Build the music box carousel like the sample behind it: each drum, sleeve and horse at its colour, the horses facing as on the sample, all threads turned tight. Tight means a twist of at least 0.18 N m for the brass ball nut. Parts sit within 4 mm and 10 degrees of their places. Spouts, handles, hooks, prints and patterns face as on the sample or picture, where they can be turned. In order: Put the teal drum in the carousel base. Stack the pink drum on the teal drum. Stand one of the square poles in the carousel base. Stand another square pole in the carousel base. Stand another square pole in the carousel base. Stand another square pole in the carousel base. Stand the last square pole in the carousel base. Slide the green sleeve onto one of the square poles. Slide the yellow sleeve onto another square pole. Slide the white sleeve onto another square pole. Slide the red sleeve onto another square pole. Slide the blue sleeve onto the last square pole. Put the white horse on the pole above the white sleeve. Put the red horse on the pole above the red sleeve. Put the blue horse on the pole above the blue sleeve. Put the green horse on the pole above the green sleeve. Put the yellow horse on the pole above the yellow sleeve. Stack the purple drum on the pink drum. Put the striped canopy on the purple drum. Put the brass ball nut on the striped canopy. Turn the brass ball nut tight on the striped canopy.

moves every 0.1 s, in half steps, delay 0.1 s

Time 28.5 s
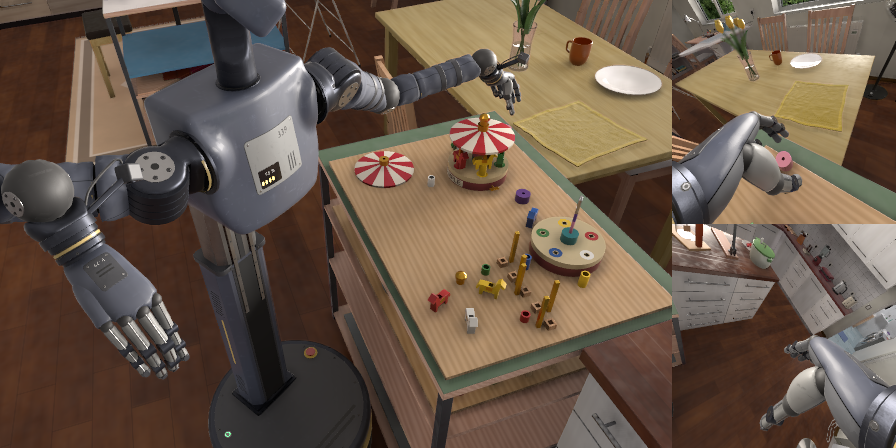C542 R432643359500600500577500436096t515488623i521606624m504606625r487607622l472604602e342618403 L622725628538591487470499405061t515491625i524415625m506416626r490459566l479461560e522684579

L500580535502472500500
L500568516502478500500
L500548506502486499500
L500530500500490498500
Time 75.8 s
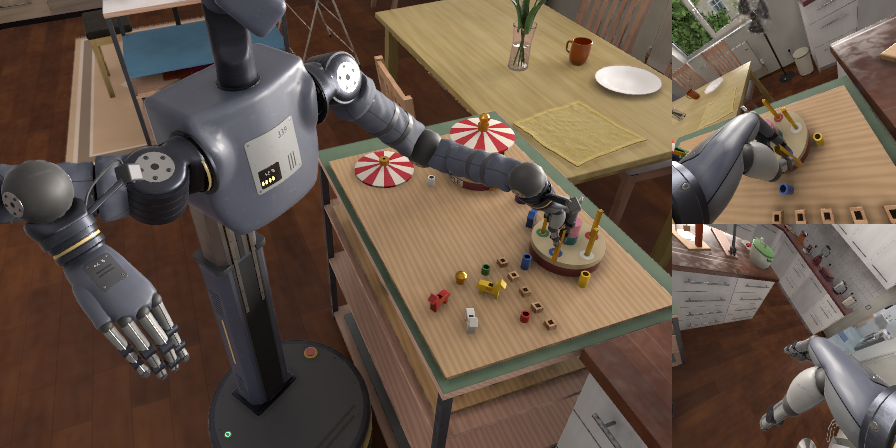C542 R432643359500600500577500436096t515488623i521606624m504606625r487607622l472604602e342618403 L618725484510598486420500440000t515464624i516444626m507456566r490459559l479460554e544697538

L517510541500476500500
L509512521502480500500
L502508507502488500500
hold
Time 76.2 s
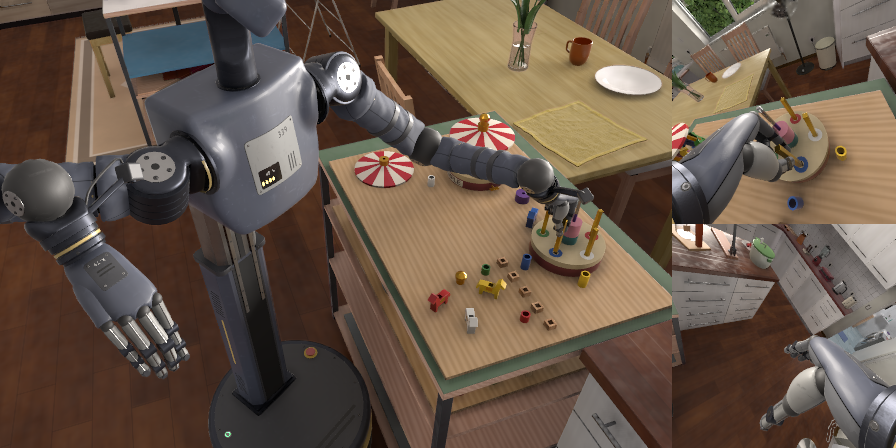C542 R432643359500600500577500436096t515488623i521606624m504606625r487607622l472604602e342618403 L621727490512599488429500429000t515464624i516444626m507456566r490459559l479460554e544697537

hold
hold
L500504500500494498500
L500506500503490497500
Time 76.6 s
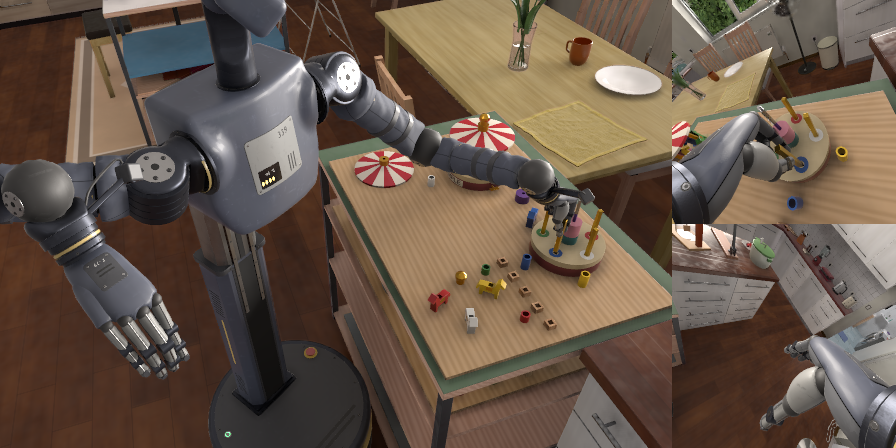C542 R432643359500600500577500436096t515488623i521606624m504606625r487607622l472604602e342618403 L621727490512599488430500429000t515464624i516444626m507456566r490459559l479460554e544697537

L500508500
L500510500
L500512500500498500500
L502514500
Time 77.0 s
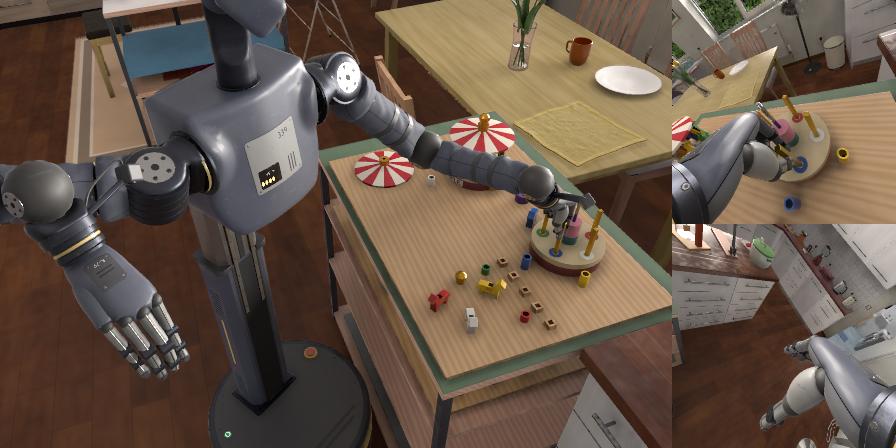C542 R432643359500600500577500436096t515488623i521606624m504606625r487607622l472604602e342618403 L621729490514599490433502426000t515464624i516444626m507456566r490459559l479460554e544698535

L502516500
L500516500
L498508500
hold
